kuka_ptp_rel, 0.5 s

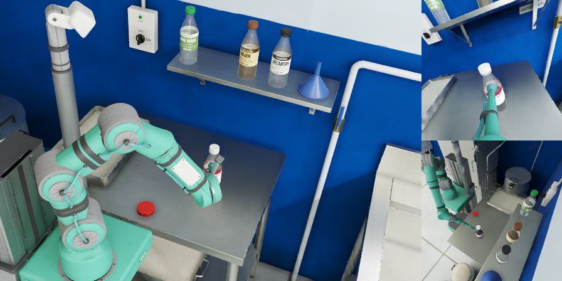R joints -43 -11 55 102 80 60 31, 267 514 151, -22 85 -47, 97 18 -13, 0. Torso joints 581. Camera 664 -753 1365, -24 73 -64, 93 36 6

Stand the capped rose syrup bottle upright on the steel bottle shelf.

PTP_REL {A1 -0.09, A2 0.05, A3 0.01, A4 -0.04, A5 0.11, A6 -0.06, A7 -0.01}
